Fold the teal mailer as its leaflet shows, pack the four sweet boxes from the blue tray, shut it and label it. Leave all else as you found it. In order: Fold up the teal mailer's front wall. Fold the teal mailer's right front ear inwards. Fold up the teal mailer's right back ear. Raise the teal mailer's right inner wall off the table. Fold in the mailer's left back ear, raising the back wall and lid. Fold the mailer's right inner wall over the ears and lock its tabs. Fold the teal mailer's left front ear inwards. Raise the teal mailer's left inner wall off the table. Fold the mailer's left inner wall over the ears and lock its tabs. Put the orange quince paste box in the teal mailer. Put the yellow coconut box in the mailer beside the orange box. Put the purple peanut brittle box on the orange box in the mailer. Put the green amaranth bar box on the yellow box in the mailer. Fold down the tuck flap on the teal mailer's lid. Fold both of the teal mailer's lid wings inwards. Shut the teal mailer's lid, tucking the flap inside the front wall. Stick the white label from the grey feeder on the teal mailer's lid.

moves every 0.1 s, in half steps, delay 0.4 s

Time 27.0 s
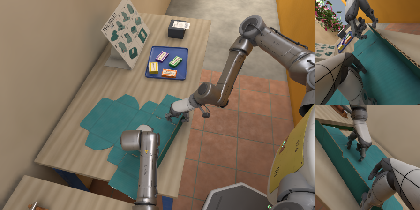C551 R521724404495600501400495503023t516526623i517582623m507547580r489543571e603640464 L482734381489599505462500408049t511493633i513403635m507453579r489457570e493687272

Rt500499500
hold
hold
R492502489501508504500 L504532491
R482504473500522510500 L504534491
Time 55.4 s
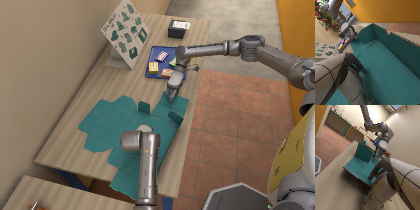C551 R518734449488595473460470413028t515520622i517582623m507547580r489543571e606661461 L482734381489599505462501407051t511496633i513405635m507453579r489457570e494687271

R490490480510500500500t501506499i501494499m500500498r500500498
R494478481514500507500t500502500i500498500m500500499r501500500
R494468479515502515500t501504500i501496501m500500501
R493464475515502521500t500504500i500496501m500500501r500500501
R491468475514500526500t500499500
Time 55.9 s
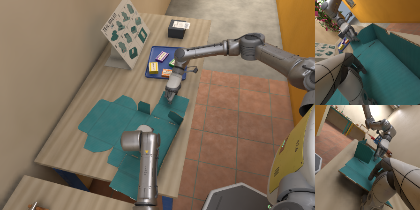C551 R516734445488597477459475412026t515521622i517580623m507547580r489543571e605659461 L482734381489599505462501407051t511496633i513404635m507453579r489457570e493688271

R494478489512500528500i501495500
R499490506512500528500t500503499i500497499
R502498508508500519500t501510498i501493497m500500497r500500497
Rt501515497i501489495
Rt501514497i502490496m500500496r500500497
